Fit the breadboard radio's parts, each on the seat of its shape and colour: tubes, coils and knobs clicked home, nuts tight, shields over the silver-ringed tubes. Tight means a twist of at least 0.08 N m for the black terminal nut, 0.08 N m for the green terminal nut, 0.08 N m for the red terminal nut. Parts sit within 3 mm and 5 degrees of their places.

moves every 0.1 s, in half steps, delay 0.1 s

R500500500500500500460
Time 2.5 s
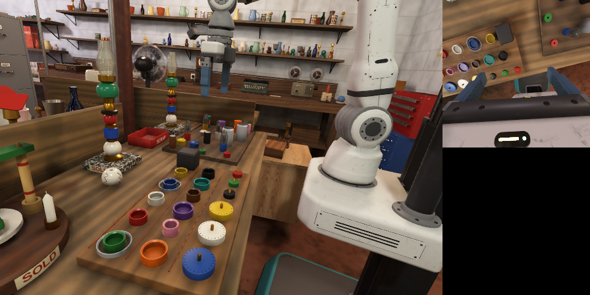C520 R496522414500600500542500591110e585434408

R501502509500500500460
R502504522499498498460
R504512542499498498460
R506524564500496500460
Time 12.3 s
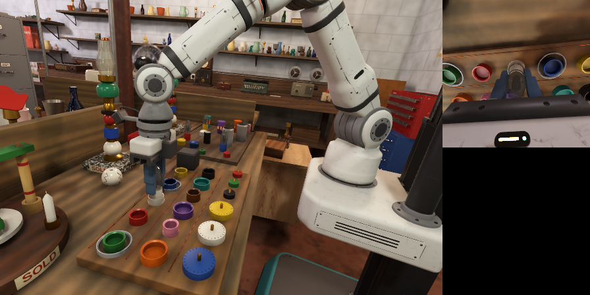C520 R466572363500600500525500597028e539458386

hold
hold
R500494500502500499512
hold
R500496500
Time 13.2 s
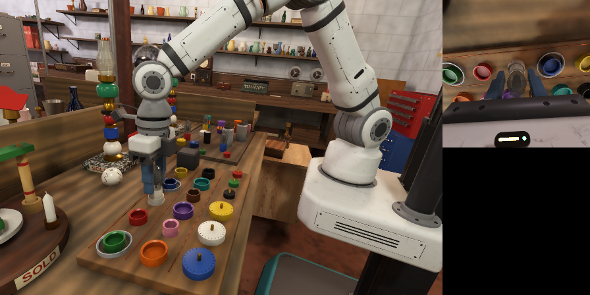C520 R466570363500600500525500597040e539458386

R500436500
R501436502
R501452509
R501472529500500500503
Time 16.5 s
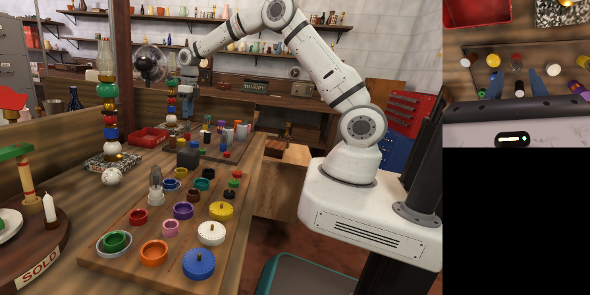C520 R468558490500600500525500597043e541463445

R502520499
R502538499
R502554499
R502562499
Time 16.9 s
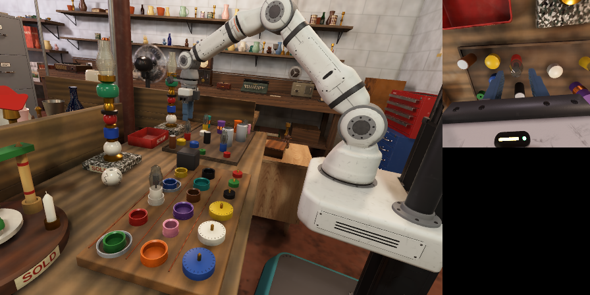C520 R468562490500600500525500597043e540464445

R502558499
R500546500
R500534500
R500520500
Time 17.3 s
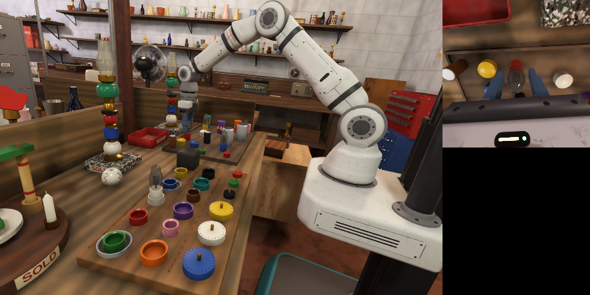C520 R468574490500600500525500597043e537468447

hold
hold
R500500500500500500460
R500500500500500500460
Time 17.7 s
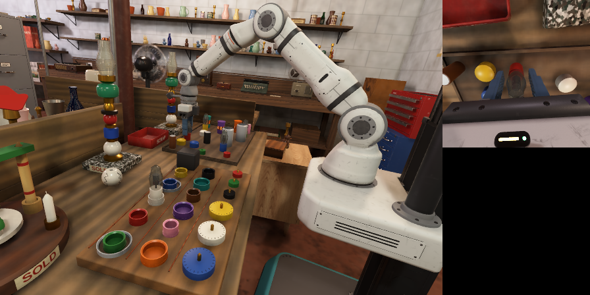C520 R468577490500600500525500597043e536469448

R500500500500500500460
R500500500500500500466
hold
hold
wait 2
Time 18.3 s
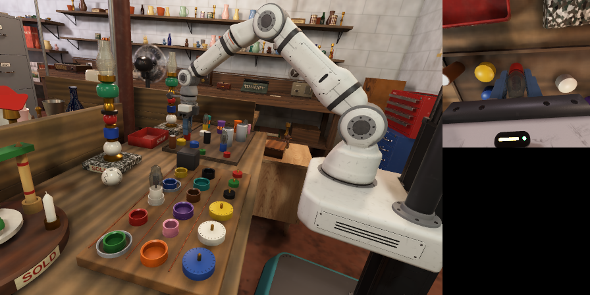C520 R468577490500600500525500597028e536470448

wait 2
R502480499
R501458495
R500440477
R497434453
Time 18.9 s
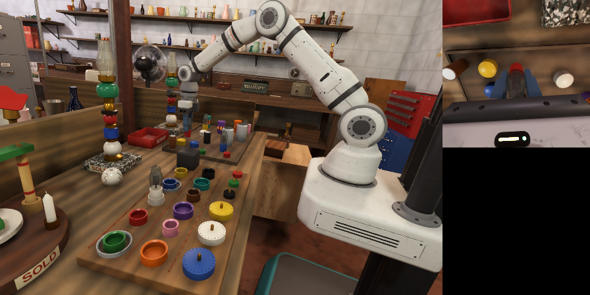C520 R468571489500600500525500597028e537468447

R497440425
R496450404
R496462393
R497468390
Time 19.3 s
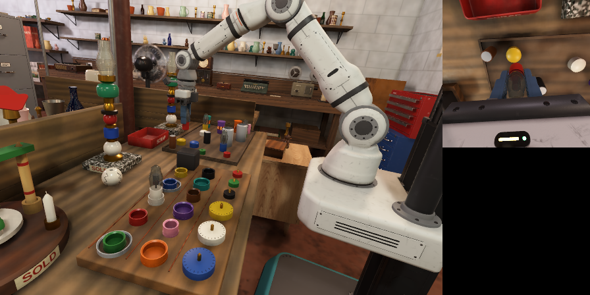C520 R467560472500600500525500597028e542459437

R497472390
R495472391
R495474391
R495474391
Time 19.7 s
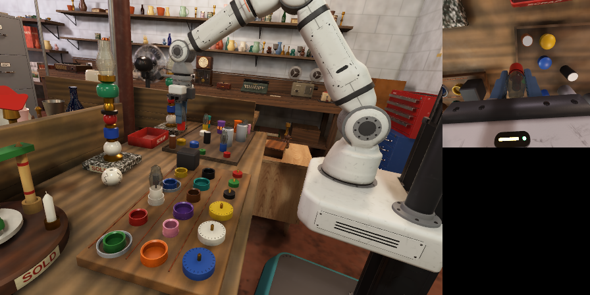C520 R466554449500600500525500597028e545452425

R494472389
R497472390
R497472390
R495472391
